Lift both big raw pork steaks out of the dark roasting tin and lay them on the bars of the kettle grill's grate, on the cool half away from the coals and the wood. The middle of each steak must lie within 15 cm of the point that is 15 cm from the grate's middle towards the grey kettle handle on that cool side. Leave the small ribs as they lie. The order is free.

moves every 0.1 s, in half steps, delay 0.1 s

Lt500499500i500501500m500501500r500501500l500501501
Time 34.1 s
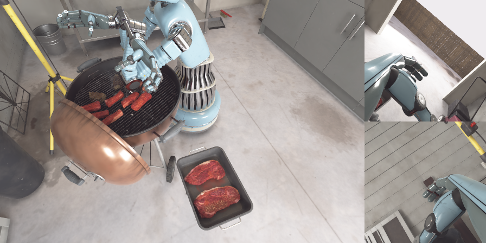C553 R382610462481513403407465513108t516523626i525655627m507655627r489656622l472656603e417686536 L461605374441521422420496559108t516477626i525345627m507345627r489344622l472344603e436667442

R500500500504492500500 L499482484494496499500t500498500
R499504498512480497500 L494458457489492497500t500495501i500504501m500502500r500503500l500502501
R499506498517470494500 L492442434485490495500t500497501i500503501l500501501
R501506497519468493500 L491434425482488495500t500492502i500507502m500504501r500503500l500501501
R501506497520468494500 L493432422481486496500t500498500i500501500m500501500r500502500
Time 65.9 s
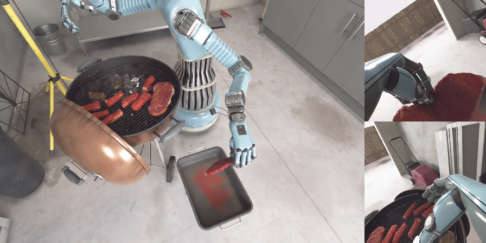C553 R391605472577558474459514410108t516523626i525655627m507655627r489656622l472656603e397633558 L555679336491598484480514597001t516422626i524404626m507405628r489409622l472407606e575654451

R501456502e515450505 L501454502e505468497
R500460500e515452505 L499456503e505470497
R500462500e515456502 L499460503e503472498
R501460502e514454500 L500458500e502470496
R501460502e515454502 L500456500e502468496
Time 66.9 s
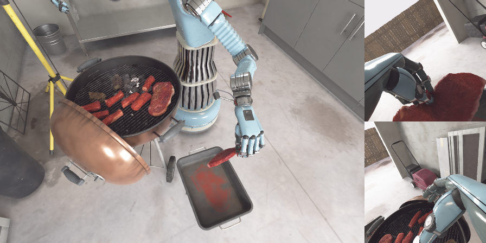C553 R391583472577558474459514410108t516523626i525655627m507655627r489656622l472656603e405605559 L555656336491598484481514597001t517422626i524404626m507405628r489409622l472407606e577637449

R501458502e513454499 L498456501e501468497
R499458503e513452499 L500454500e500466496
R498458501e513452499 L501454502e500466496
R498462501e512454500 L501458502e501468497
R498466501e512458500 L500460500e499470498
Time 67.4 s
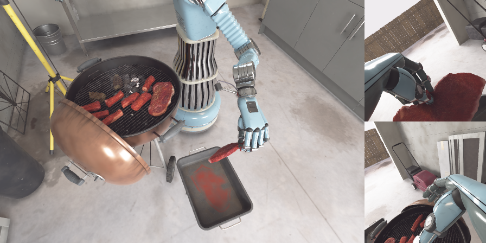C553 R391572472577558474459514410108t516523626i525655627m507655627r489656622l472656603e408592558 L555645336491598484480514597001t517422626i524404626m507405628r489409622l472407606e577629448

R498464501e512458497 L500460500e498470497
R500464500499502498500e512456497 L499460503e496470498
R500470500e513458499 L499466503e494470499
R498478501500500500500e511466498 L501474502501500497500e493476500
R498490501e505482497 L500484500e493488500
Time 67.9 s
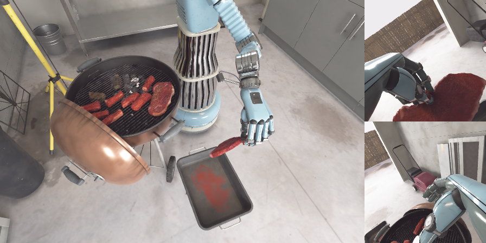C553 R391563471578557473459514410108t516523626i525655627m507655627r489656622l472656603e412581558 L555635336491598484481514597001t517422626i524404626m507405628r489409622l472407606e576621448

R498498501 Lr500503499
hold
hold
R501496502500500500500
L501496502
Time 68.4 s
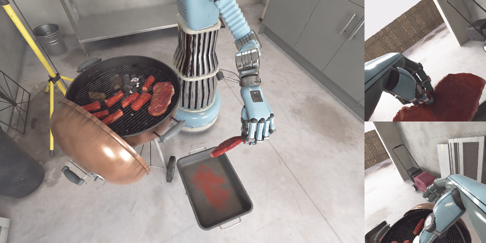C553 R391562471578557474459514410108t516523626i525655627m507655627r489656622l472656603e413578558 L555634336493599485481514597001t517422626i524404626m507405628r488410622l472407606e575619447

L501496502
hold
L499496503
L481496514
L457498529499500498500
L434498546497502495500
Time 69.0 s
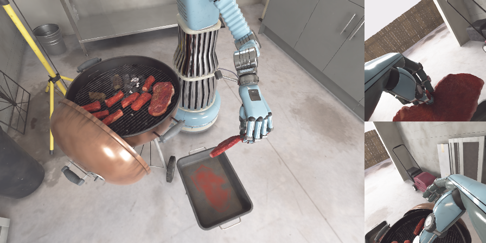C553 R391562471578557474459514410108t516523626i525655627m507655627r489656622l472656603e413578558 L552634338493598484481514597001t517422626i524404626m507405628r488410622l472407606e575620448

L420500557497502495500r500502500
L412500562497502495500
L407500563499502494500
L406500564499504494500
L406500564499504494500
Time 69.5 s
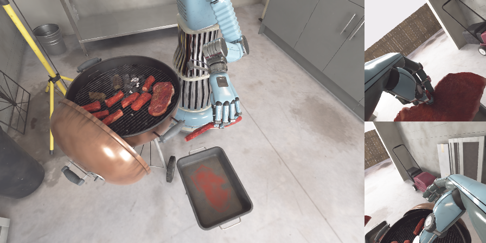C553 R391562471578557474459515410108t516523626i525655627m507655627r489656622l472656603e413578558 L530634353498598481483519597001t517421626i524404626m507405628r488410622l472407606e566629454

L407500566499504494500
L407502566499502494500r500501499
L405502567499502494500e445524506
L404502565499504494500e444520505
L406502564499504494500e438520506
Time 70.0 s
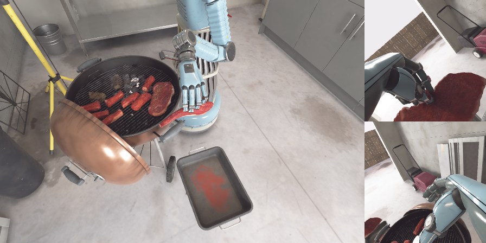C553 R391562471578557474459514410108t516523626i525655627m507655627r489656622l472656603e413578558 L504635370504597477486523596001t517421626i524404626m507405628r488410622l472407606e552637457

L406500564499502494500r501502500e432520505
L404502565499502494500e428516505
L402502562500502496500r500503499e422514507
L400502555498500497500e413510508
L398504548499498498500r500502499e407504506
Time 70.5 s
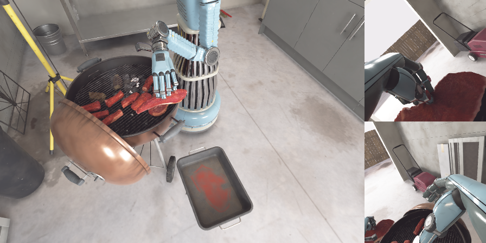C553 R391562471578557474459514410108t516523626i525655627m507655627r489656622l472656603e413578558 L479635387508596474488527596001t517421626i524404626m507405628r489410622l472407606e533641459

L393504532501492502500r500501500e398496503
L393504513501486506500e388486499
L399508483501480513500e390478491
L412512454503476520500
L429526443506476520500
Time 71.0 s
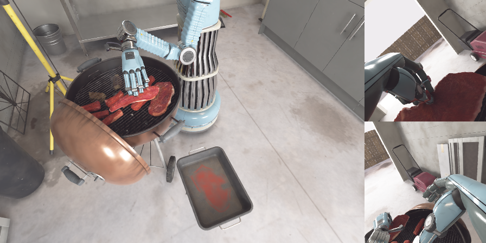C553 R390562472578557474459514410108t516523626i525655627m507655627r489656622l472656603e413578558 L450638389506597475474526593001t517421626i524404626m507405628r488410622l472407606e505639459

L447544449507478519500
L469564465507486515500
L487578482508494509500
L503578489506500506500
L509566485505502504500
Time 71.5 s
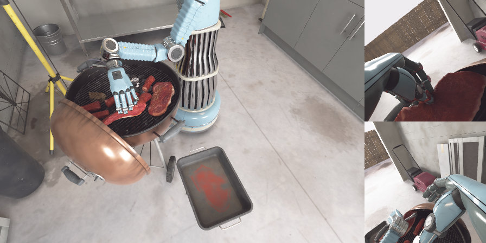C553 R391562471578557474459514410108t516523626i525655627m507655627r489656622l472656603e412578558 L439654379498598482458515589001t517421626i524404626m507405628r488410622l472407606e490633457

L513558480505500504500e525504480
L513552475505500504500e526500470
L514550477e519500478
L511548484504500502500
L506532491r500503499
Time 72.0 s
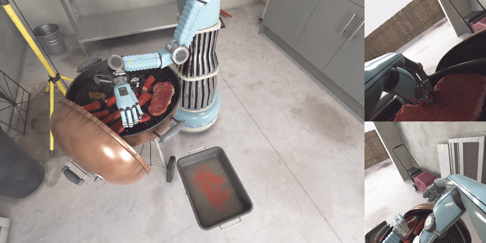C553 R391562471578557474459514410108t516523626i525655627m507655627r489656622l472656603e413578558 L443670374495599485458512590000t517421626i524403626m507405628r488409623l472407606e495634452

R500498500
hold
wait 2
R501500502 L500500500t501482492i499509497m499509496r501501499l500498500
Lt500492497i500501499m500499498r500492500l500491501
Lt500506501i500490501m500488499r500488500l499486501
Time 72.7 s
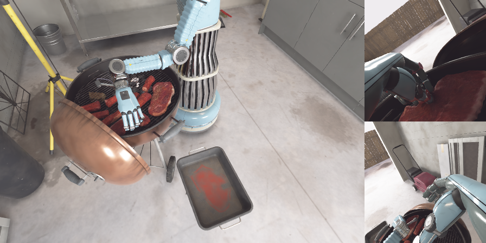C553 R391562471578557474459514410108t516523626i525655627m507655627r489656622l472656603e413578558 L443673373495599486458510590000t517420626i525403627m506405629r488409623l472406606e496634452

Lt500509500i500486500m500486498r500484500l500483500
L501498502t500513500i500488500m500488499r500487500
Li500494500m500494499r500491500l501492499
Lt499505501m500498500
Lt499505501
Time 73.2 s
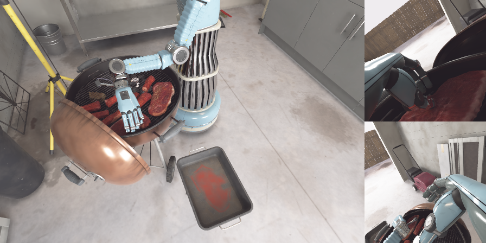C553 R391562471578557474459514410108t516523626i525655627m507655627r489656622l472656603e413578558 L443672373495599486458510590028t517432626i525387627m506388627r488389623l472386607e496634452

Lt500501498
Lt501497498
hold
hold
hold
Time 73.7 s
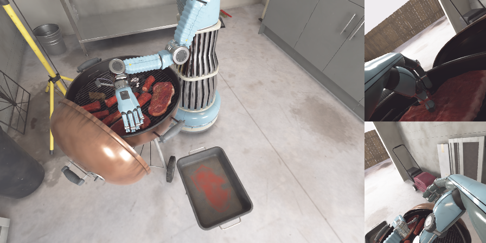C553 R391562471578557474459514410108t516523626i525655627m507655627r489656622l472656603e413578558 L443673373495599486458510590030t516434627i525387627m506387627r488387623l472384607e496634452

L501466497t500503500i500498500m500497500r500497500l500497500
L503432498t500505500i500496500m500496500r500495500l500495500
L510412505510502501500
L518410514522502501500m500498500
L522422524530502503500
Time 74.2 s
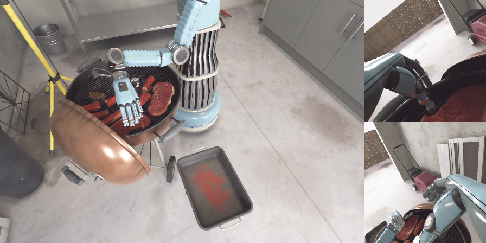C553 R391562471578557474459514410108t516523626i525655627m507655627r489656622l472656603e413578558 L444658374494599491458506591037t516438627i525384627m506384627r488383623l472380607e496633451

L525442529535502504500i500499500m500499500r500499500
L529454531537502503500e475488497
L532458532537502503500t500502500i500498500m500499500r500498500l500499500e460484508
L535458533537502503500i500499500m500499500e435476529
L541456531537504503500t500504500i500498500m500497500r500498500l500497500e406460550
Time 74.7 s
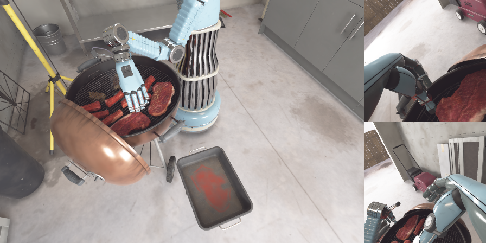C553 R391562471578557474459514410108t516523626i525655627m507655627r489656622l472656603e413578558 L452643383490597523461475588040t516438627i525382627m506382627r488381623l472379607e490630450

L547454534539504502500m500498500e389438553
L551454536538502500500t500505500i500497500m500497500r500497500l500497500e391418540
L556454536535502499500i500497500e403408523
L556456536535504499500t500504500i500497500m500497500r500497500l500497499e421406505
L550460530531504500500e443416491
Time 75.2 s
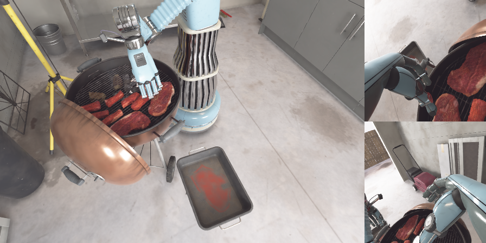C553 R391562471578557474459514410108t516523626i525655627m507655627r489656622l472656603e413578558 L465630394487583554465445576047t517442627i525378627m506379627r488378623l472375607e463613460

L540468522523502500500e464434487
L522482512513502499500e480462491
hold
hold
hold
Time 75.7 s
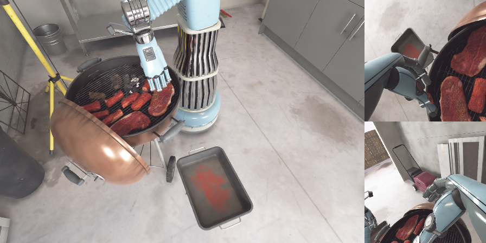C553 R391562471578557474459514410108t516523626i525655627m507655627r489656622l472656603e413578558 L471624398487574566467434568050t517444628i525377627m506377627r488376623l472373606e454599458

L503498501
hold
hold
hold
hold
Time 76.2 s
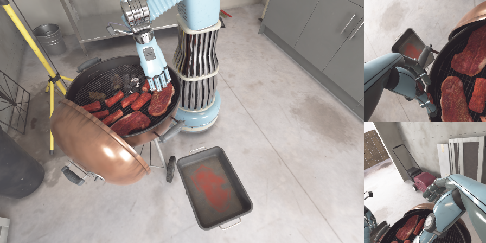C553 R391562471578557474459514410108t516523626i525655627m507655627r489656622l472656603e412578558 L472624398487574566466434568050t517444628i525377627m506377627r488376623l472373606e454599458

hold
hold
hold
hold
hold
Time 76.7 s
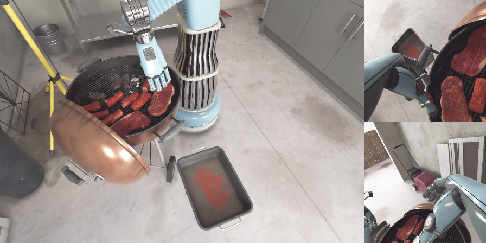C553 R391562471578557474459514410108t516523626i525655627m507655627r489656622l472656603e412578558 L472624398488574566466434568050t517444628i525377627m506377627r488376623l472373606e454599458

done
